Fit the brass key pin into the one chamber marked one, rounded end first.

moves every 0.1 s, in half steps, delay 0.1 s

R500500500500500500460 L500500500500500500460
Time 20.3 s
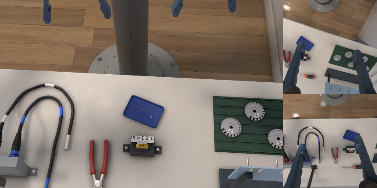C564 R461666378500600500599500510124e383629374 L536672388500600500599500510124e609610429

R505510497500500500460 L497508495498498503460
R516524490500500500460 L491520488492496507460
R530546478500502503460 L484538475486494515500
R543568468500502503460 L478556463480492520460
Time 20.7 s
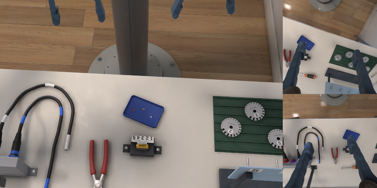C564 R463668377500600500600500510084e384631373 L535674386497600497599503512100e610612429

R554584461500502503460 L472570455476490524460
R560596456500502503460 L468580450472490526460
R564600454499502502460 L466584446472490529460
R567606450498504503460e559558470 L466588446472490529460
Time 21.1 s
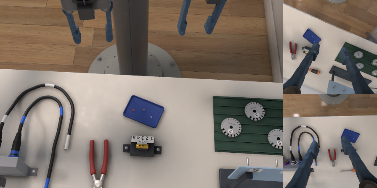C564 R472682370498600501600502509042e392637368 L531685379485597484597518515039e614624428

R567608450498504503460e562562472 L465588445472490529461
R567610450498504503475 L465590445474490530500
R565610452 L466590446474490530500
R565610452499502502500 L468592447474490530500
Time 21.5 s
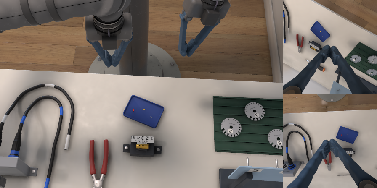C564 R482699363495600501600505507000e402646364 L525699370472591470592534517000e618640429

R564608454 L468590450474490530500
R560606456499502502500 L469588453473490532500
R555602459e558558494 L472584455474490533500
R550596463496504502500e555558497 L475582458474490533500
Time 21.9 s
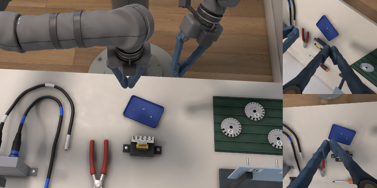C564 R491715356494600501600506506000e412654362 L520713363460580457584551516000e619657433

R543592468 L477576462474492533500
R538584471496504502500 L480572467475492532500
R531574476 L484562475475492532500
R524562483499502502500 L490554480478492528500
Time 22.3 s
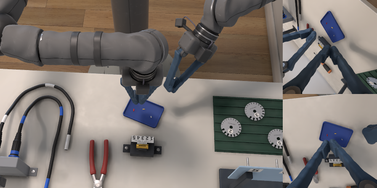C564 R497727352493600500600507504000e418661362 L517723357450568447575565513000e619669438

R514548488499502502500 L493542487480494525500
R509534495 L496532492484496520500
R505520497 L498520496489496514500
hold
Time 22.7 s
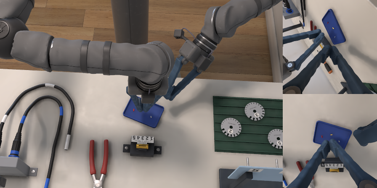C564 R500735350492600500600508503000e423665363 L516730355443555439565575508000e618683447

L500504500496498505500
R500502500 L500502500
hold
hold
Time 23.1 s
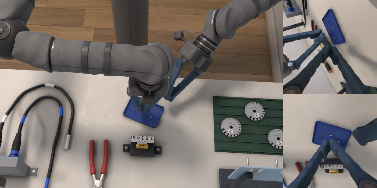C564 R500736350492600500600508503000e423665363 L516730355443553437564577507000e618685448

R500504497 L500506497
R504528488500500497500 L496534489
R509552479501500493500 L490564480
R509552479 L490564480
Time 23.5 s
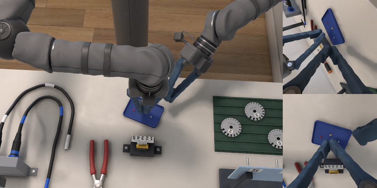C564 R500739348493600500600507503000e423667363 L515734354443553437564577507000e616687448

R507534485
hold
hold
L500502500
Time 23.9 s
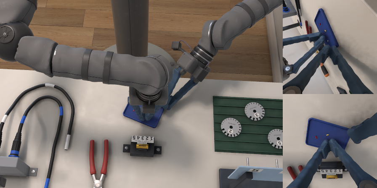C564 R501743347495600500600505503000e423670364 L515739352443553437563577507000e614690447

hold
R500500503
R503500510499500502500e503506502
R504502518499498504500e507506501
R504504524
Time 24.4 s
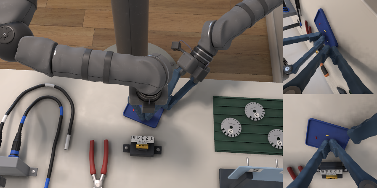C564 R501743347495600500600505503000e423670364 L515739352443553437564577507000e614690447

R503506522501498506500
R502506517
R501506511
hold
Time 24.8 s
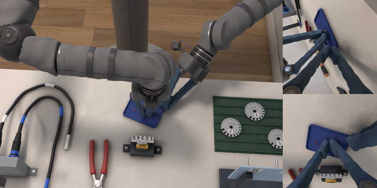C564 R502744351492600500600508504000e425671364 L515739352443553437564577507000e614690447

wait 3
R500502500
R500504500
R498506499
R498508499
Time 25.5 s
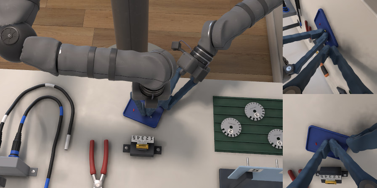C564 R502745351492600500600508504000e425671364 L515739352443553437564577507000e614690447

R498510499
R497514500499500502500
hold
hold
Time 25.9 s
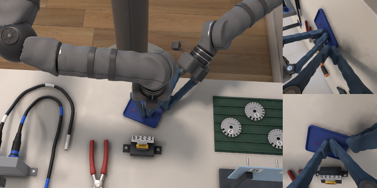C564 R502745351492600500600508504000e425671364 L515739352443553437564577507000e614690447

hold
R487512500
R477510500
hold
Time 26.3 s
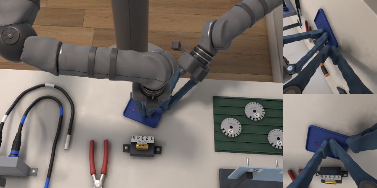C564 R501745351491600499600509504000e425671364 L515739352443553437563577507000e614690447

hold
hold
hold
R492508501501500493500
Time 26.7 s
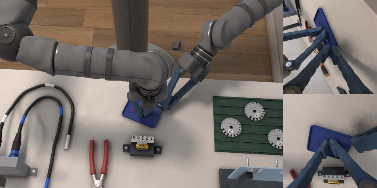C564 R500745351492600499600508504000e423671364 L515739352443553437563577507000e614690447

R492508501501500483500
R492508501501500476500
R493508499502500474500
R496508499502500481500
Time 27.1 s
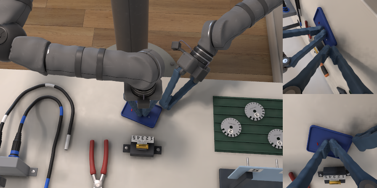C564 R499745351500600500600500504000e418673366 L515739352443553437563577507000e614690447

hold
hold
R497508500
hold
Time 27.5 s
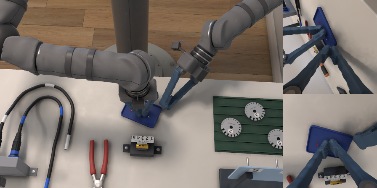C564 R499745351507600500600493504000e413675367 L515739352443553437564577507000e614690447

hold
R499500502499500504500
R499494502498500509500
R504492501499500517500
R507492501500500523500
R511494499500500526500
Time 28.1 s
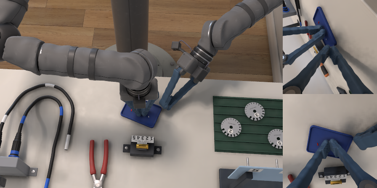C564 R499745351503600500600497504000e415674367 L515739352443553437564577507000e614690447

R510498500500500523500
R507502501e543492493
R503506500498500509500e524502498
R500508500
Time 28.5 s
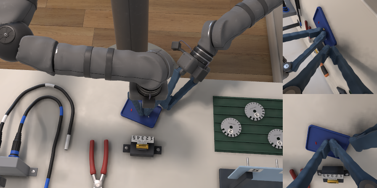C564 R500744351491600500600509504000e424670364 L515739352443553437564577507000e614690447

R500510500
hold
hold
hold
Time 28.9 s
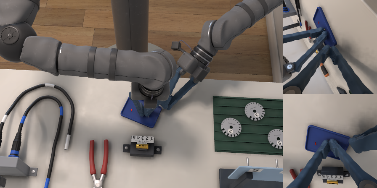C564 R500745351490599499599510504000e425671364 L515739352443553437564577507000e614690447

hold
hold
hold
R483506499
R470508499
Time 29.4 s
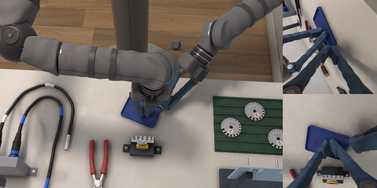C564 R500745351489599499599511504000e425671364 L515739352443553437564577507000e614690447

R467508500
hold
R489506501
hold
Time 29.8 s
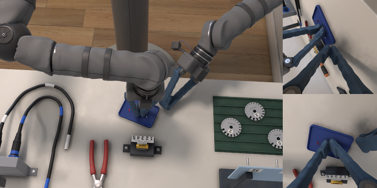C564 R497745350490599499599510504000e421670364 L515739352443553437563577507000e614690447

R494506501
hold
hold
R493508499
R490508500
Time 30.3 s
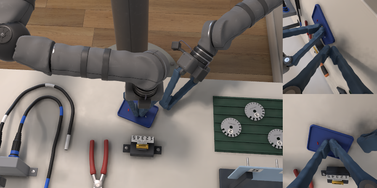C564 R496745351490599499599510504000e421670364 L515739352443553437564577507000e614690447

R488510499
R490510500
hold
hold
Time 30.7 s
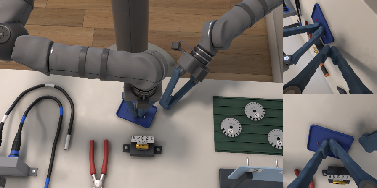C564 R495745350490599499599510504000e420670364 L515739352443553437563577507000e614690447

hold
R494510501501500493500
R494510501501500483500
R494508501501500476500
R494508501501500473500
